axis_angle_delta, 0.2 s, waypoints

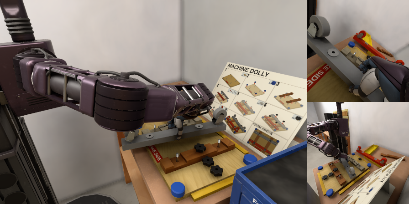R 432 -281 63, -11 1 -99, 15 99 0, 36, tips 12 16 104, 17 65 105, 3 64 106, -10 62 102, -24 61 92. Base. Camera 120 -725 435, 42 81 -41, 87 -49 -7

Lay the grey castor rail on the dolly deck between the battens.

position: -0.2 0.0 -2.3; rotation: 0.13 -0.05 -0.99 1.8; gripper: 2.2; thumb: 0.3 4.2 -1.9; index: 0.0 -2.3 -0.6; middle: 0.1 -1.4 -0.4; ring: 0.0 -0.5 -0.1; little: 0.0 -0.2 0.0
base: 0.0 0.0 0.0
